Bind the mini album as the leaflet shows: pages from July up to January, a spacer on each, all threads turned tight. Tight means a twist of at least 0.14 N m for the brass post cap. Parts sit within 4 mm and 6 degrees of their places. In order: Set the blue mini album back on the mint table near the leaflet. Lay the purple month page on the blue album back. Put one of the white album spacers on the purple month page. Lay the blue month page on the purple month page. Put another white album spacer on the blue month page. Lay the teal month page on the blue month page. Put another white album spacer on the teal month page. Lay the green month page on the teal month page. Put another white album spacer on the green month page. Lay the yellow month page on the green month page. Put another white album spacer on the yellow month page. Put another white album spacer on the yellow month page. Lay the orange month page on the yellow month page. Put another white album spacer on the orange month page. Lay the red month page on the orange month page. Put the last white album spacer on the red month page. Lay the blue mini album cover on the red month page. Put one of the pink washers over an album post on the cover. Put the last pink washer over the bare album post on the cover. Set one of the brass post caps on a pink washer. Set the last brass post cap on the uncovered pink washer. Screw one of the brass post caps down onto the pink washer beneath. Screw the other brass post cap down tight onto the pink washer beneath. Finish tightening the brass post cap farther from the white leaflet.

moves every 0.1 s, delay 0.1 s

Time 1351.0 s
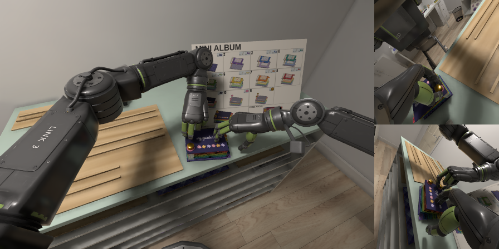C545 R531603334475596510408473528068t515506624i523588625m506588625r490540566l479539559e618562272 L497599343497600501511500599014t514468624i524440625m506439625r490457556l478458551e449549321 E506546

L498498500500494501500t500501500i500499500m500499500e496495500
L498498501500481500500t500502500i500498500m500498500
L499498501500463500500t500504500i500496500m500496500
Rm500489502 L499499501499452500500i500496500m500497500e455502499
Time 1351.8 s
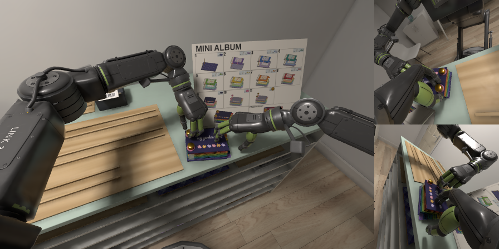C545 R531603334475596510408473528067t515506624i523588625m506588624r490540566l479539559e618562272 L497599343497600499431499572024t513473624i524434625m506434625r490457556l478458551e426549320 E506546

L500499500499448500500i500499500r500500503l501501503
L500500500499452500500t501500500r500501504e467480484
L501500500500457500500i500499500l501501505e480468486
Rm500490502 L501500501500461500500
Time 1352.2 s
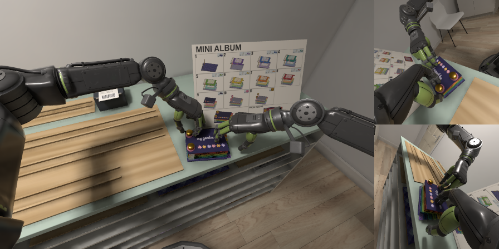C545 R532603334475596510408473528067t515506624i523588625m506587625r490540566l479539559e618562272 L497599343499600497400499505026t514474624i524433625m506433625r490458560l478460554e409543314 E506546

L501500501499466499500r500500502l500501504e500464491
L500501501499469499500r500500502l500500502
L500501500499470500500r500500502l500500502e508477496
L500501500499469501500r500500502e505497501
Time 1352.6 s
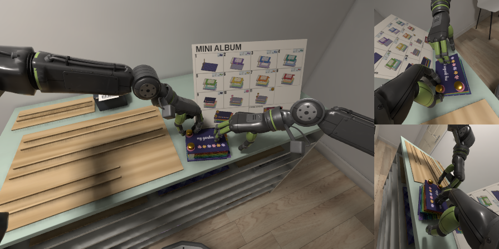C545 R532603334475596510408473528067t515506624i523588625m506588625r490540566l479539559e618562272 L497599343501600497411500454026t515474624i524433625m506433625r490459563l478461558e407527309 E506546

L499500501500466501500r500500502e503514506
L499500502500463500500e505520509
L499500503500459500500r500501501
L500500502499453501500r500501501
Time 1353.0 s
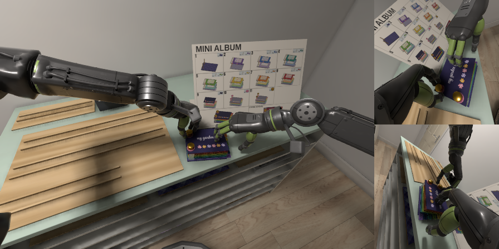C545 R532603334475596510408473528067t515506624i523588625m506588625r490540566l479539559e618562272 L497599343502600498444499417026t515474624i524433625m506433625r490459565l478461559e409530311 E506546

L501500501499450501500
Rm499491502 L501501501500449501500
L500501500499449501500e549495509
L500501500499448501500e550494506
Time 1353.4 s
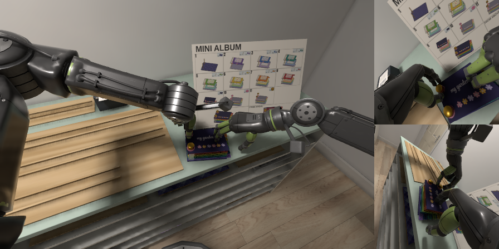C545 R531603334475596510408473528067t515506624i523588625m506588625r490540566l479539559e618562272 L497599343504600500514500401026t515474624i524433625m506433625r490460566l478461559e424529317 E506546

L500500500499462501500
L500501500499483501500
Rm500490502
hold
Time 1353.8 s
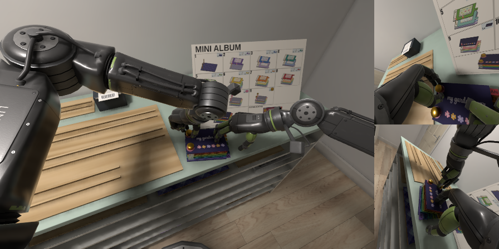C545 R531603334475596510408473528068t515506624i523588625m506589625r490540566l479539559e618562272 L497599343503600502563500422026t515474624i524433625m506433625r490460566l478461559e438529318 E506546

Lm500501500
Rm500490503 Lt500496500i500504500m500505500
L499500501500502500500
L499501501500505500500t500496500i500504500m500505500
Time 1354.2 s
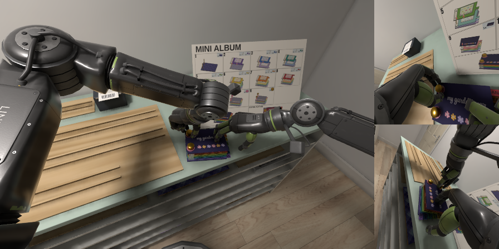C545 R531603334475596510408473528068t515506624i523588625m506588625r490540566l479539559e618562272 L497599343503600502563500422022t515472624i524434625m506436625r490460566l478461559e439529318 E506546

L498501502500510500500t500501500i500504500m500504500
Rm499489502 L498501502500522499500t500496499i500501500m500502499
L498500502500538499500t502483495i499507498m500507497r500500498l501500498e466495494
L499500502500547499500t502480494i499507497m500507496r500500497
